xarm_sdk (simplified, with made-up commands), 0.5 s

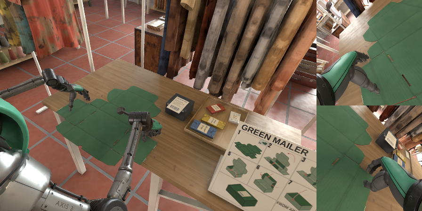R 499 -262 36, -9 0 -100, 100 -1 -9, 28, tips 15 25 124, 23 69 125, 6 68 125, -10 40 66, -22 39 60. L 492 159 39, -8 -3 -100, -100 3 8, 96, tips 15 12 123, 21 -106 124, 5 -104 126, -13 -107 121, -27 -101 104. Base. Camera 26 -529 714, 68 32 -66, 49 -87 7
right.set_servo_cartesian([499.4, -262.1, 35.6, -174.8, 0.2, 89.3])
right.set_gripper_position(250)
right.move_thumb(14.8, 25.4, 124.3)
right.move_index(23.2, 69.3, 125.3)
right.move_middle(6.1, 67.8, 125.0)
right.move_ring(-9.9, 40.3, 66.1)
right.move_little(-21.7, 39.3, 59.8)
left.set_servo_cartesian([492.0, 158.6, 38.6, 175.5, -1.9, -91.3])
left.set_gripper_position(850)
left.move_thumb(15.0, 12.0, 123.1)
left.move_index(21.0, -106.0, 124.0)
left.move_middle(5.2, -104.4, 126.0)
left.move_ring(-12.8, -107.1, 121.2)
left.move_little(-27.5, -101.0, 104.1)
base.move(0.0, 0.0, 0.0)

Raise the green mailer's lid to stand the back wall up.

right.set_servo_cartesian([433.0, -198.0, 51.1, -193.5, -2.3, 103.3])
right.set_gripper_position(151)
right.move_thumb(14.9, 33.1, 124.3)
right.move_index(23.2, 70.0, 125.1)
right.move_middle(6.0, 58.9, 125.1)
right.move_ring(-9.9, 40.3, 65.3)
right.move_little(-21.6, 39.1, 59.4)
left.set_servo_cartesian([521.8, 161.1, 64.6, 165.7, -23.7, -83.7])
left.move_thumb(15.0, 11.8, 122.5)
left.move_index(21.0, -105.9, 124.0)
left.move_middle(4.2, -106.4, 125.0)
left.move_ring(-12.8, -106.7, 121.6)
left.move_little(-28.1, -103.7, 102.7)
base.move(0.0, 0.2, 0.0)
